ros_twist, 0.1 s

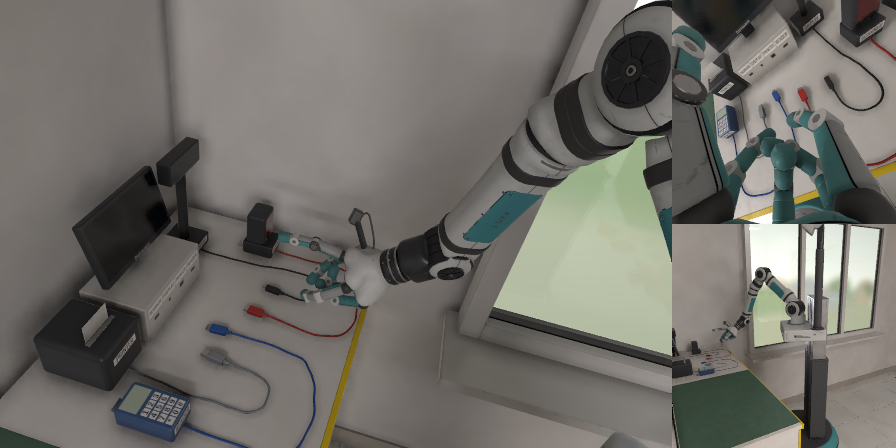R 625 -162 143, 71 33 -62, -56 -26 -79, 85, tips 0 -114 131, 18 -6 147, -9 -13 115, 13 -18 89, -18 -6 147. Base. Camera 267 346 762, 44 -67 -60, -77 -62 13

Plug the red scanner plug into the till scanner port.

twist: {linear: {x: 0.051, y: -0.001, z: -0.039}, angular: {x: -0.04, y: 0.02, z: -0.04}}
gripper: {position: 0.087}
thumb: {thumb_x: 0.000, thumb_y: 0.000, thumb_z: 0.000}
index: {index_x: 0.000, index_y: 0.000, index_z: 0.000}
middle: {middle_x: 0.000, middle_y: 0.000, middle_z: 0.000}
ring: {ring_x: 0.000, ring_y: 0.000, ring_z: 0.000}
little: {little_x: 0.000, little_y: 0.000, little_z: 0.000}
cmd_vel: {linear: {x: 0.000, y: 0.000}, angular: {z: 0.00}}
